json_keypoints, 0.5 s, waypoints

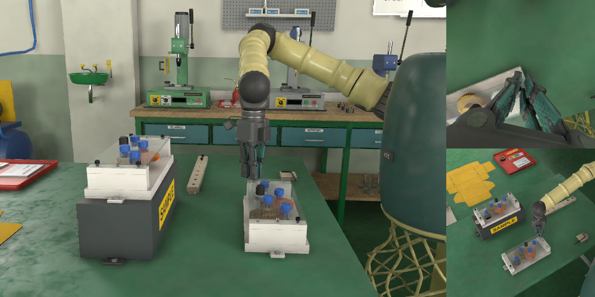R 591 10 944, -1 0 -100, -72 -70 0, 9. Base. Camera 762 1029 1271, -9 -97 -25, -100 9 2
{"arm": {"points": [591.3, 9.1, 1063.8, 600.9, 19.6, 943.8, 580.2, -0.5, 943.8]}, "base": [0.0, 0.0, 0.000]}

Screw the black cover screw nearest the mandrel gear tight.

{"arm": {"points": [583.4, 5.2, 1065.5, 592.6, 3.3, 945.5, 573.2, 8.3, 945.6]}}
